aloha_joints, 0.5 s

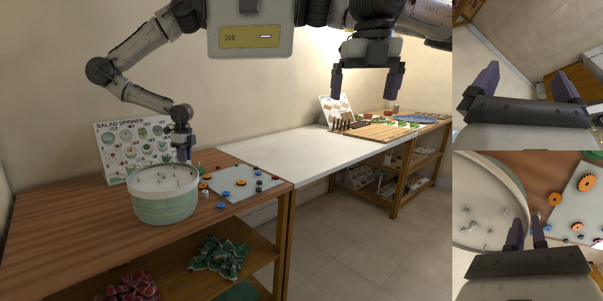R joints 30 57 -105 128 16 -70 21, 149 -242 168, 2 -2 -100, -95 31 -3, 18. L joints 59 56 -64 119 75 -98 58, 445 270 445, 0 0 -100, 0 100 0, 94. Torso joints 632. Base. Camera 1000 82 498, -93 -17 -32, -18 98 -1
[1.032, 0.974, -1.114, 2.072, 1.312, -1.707, 1.012, 1.00, 0.518, 0.993, -1.840, 2.239, 0.283, -1.222, 0.362, 0.19, 0.632, 0.000, 0.000, 0.000]

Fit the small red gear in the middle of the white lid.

[1.032, 0.974, -1.114, 2.072, 1.312, -1.708, 1.012, 1.00, 0.530, 1.019, -1.831, 2.307, 0.297, -1.266, 0.359, 0.19, 0.632, 0.000, 0.000, 0.000]
